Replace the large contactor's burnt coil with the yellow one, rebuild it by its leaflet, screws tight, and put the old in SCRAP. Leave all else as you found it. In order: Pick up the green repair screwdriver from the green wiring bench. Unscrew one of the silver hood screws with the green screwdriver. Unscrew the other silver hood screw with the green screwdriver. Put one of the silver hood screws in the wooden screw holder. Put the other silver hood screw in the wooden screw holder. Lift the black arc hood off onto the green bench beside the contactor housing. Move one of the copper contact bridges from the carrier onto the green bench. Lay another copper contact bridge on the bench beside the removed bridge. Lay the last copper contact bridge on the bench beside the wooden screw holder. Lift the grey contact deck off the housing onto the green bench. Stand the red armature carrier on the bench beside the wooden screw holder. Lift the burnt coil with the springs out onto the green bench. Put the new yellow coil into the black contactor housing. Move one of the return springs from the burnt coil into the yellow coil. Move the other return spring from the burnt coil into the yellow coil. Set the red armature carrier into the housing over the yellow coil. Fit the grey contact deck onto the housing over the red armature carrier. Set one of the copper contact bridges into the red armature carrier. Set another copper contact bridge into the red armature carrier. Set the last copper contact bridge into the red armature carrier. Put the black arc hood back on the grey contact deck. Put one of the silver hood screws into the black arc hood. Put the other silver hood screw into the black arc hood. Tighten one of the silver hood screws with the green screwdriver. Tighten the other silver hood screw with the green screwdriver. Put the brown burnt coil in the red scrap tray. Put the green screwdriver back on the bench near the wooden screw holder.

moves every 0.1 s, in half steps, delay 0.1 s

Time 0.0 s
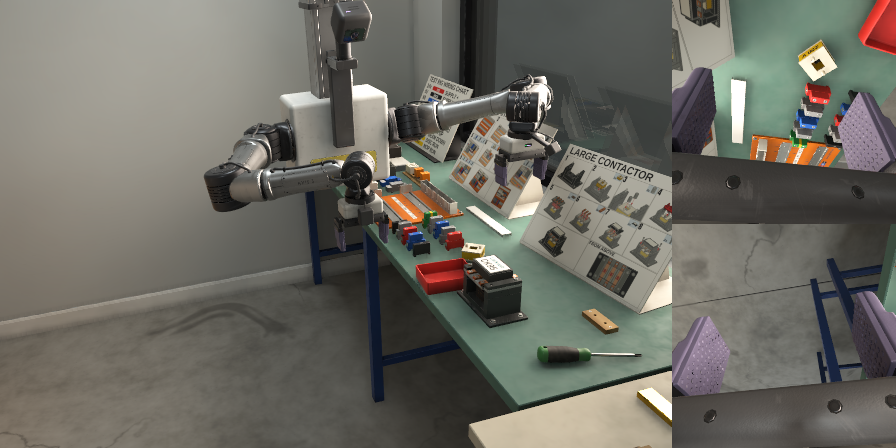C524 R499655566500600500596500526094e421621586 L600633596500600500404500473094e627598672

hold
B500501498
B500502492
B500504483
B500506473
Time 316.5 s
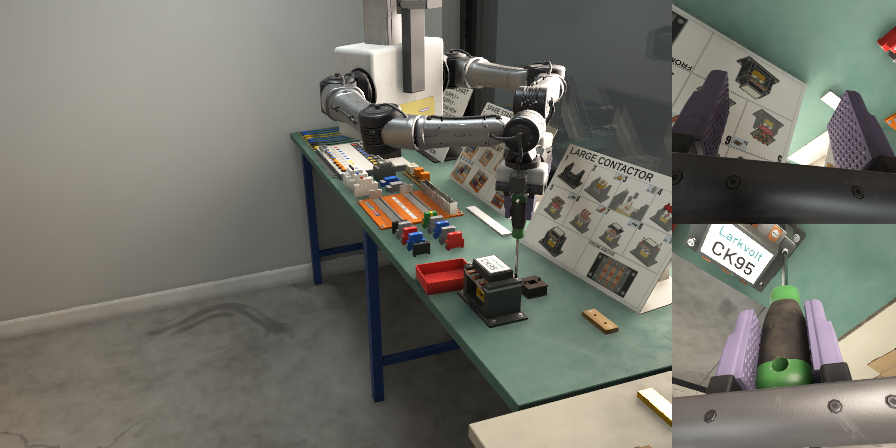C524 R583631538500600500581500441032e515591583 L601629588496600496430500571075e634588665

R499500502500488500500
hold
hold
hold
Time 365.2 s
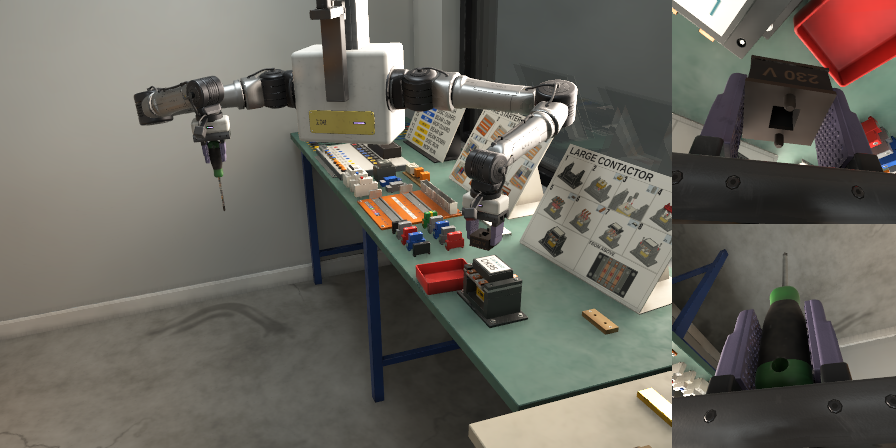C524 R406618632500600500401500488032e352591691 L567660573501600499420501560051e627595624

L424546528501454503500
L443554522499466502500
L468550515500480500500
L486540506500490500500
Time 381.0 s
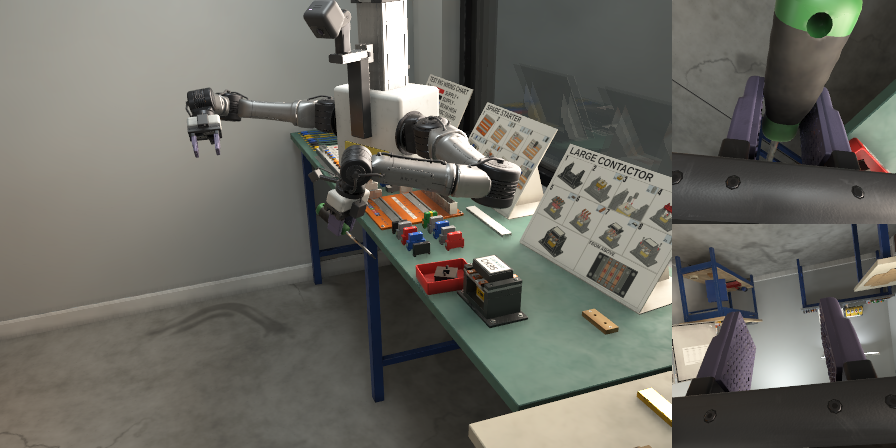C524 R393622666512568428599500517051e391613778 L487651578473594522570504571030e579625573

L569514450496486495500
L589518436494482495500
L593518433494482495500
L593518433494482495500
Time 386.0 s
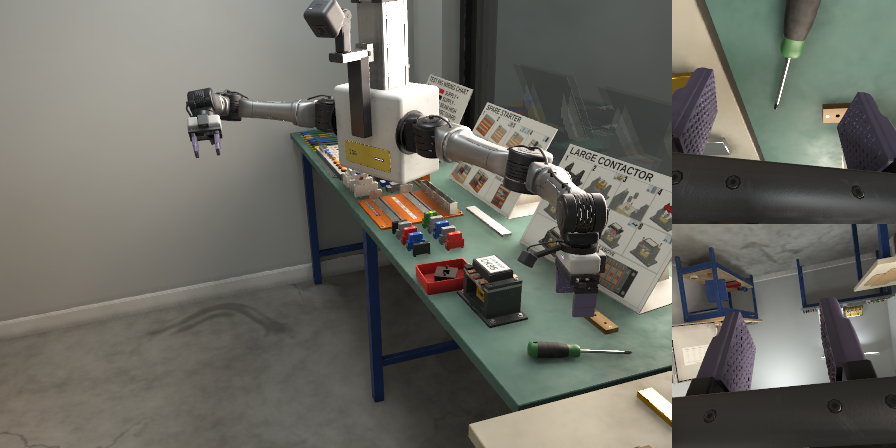C524 R393622666512568428599500517051e391613778 L598660495499600492506508600094e599621581

hold
hold
hold
hold
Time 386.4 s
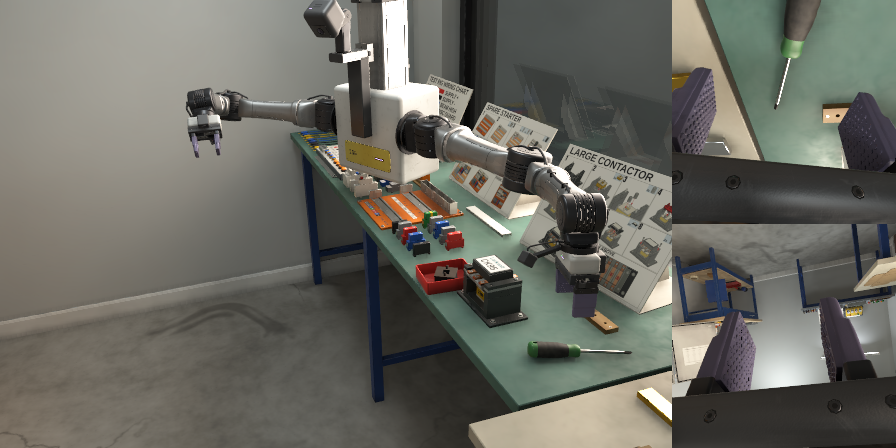C524 R393622666512568428599500517051e391613778 L598660495499600492506508600094e599621580

hold
hold
hold
hold
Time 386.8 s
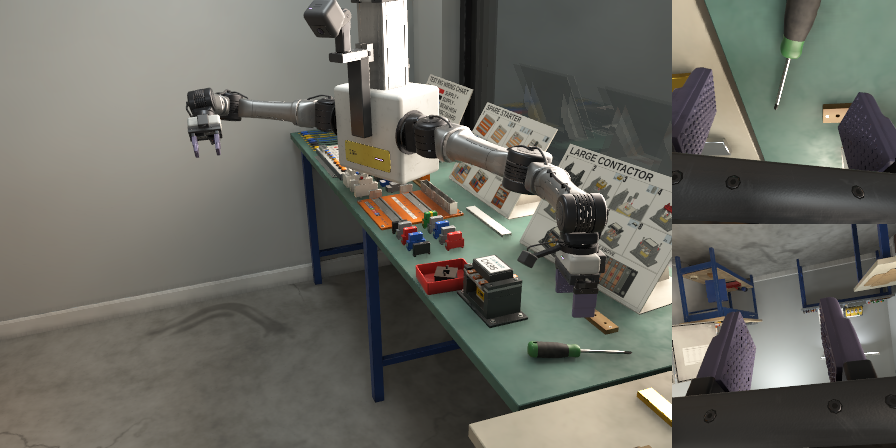C524 R393622666512568428599500517051e391613778 L598660495500600492506508600094e599621580

done
